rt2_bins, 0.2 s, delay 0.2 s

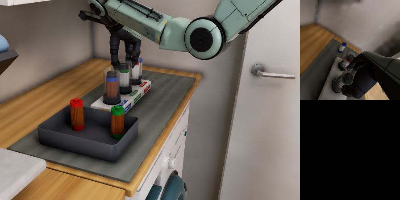R 705 -33 150, 0 -1 -100, 14 -99 1, 52, tips 20 20 149, 30 92 150, 7 91 150, -14 51 67. Camera -35 692 474, 59 -70 -41, -75 -66 4

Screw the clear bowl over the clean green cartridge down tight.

0 128 128 128 128 128 188 114 128 125 128 128 131 128 129 132 128 128 127 132
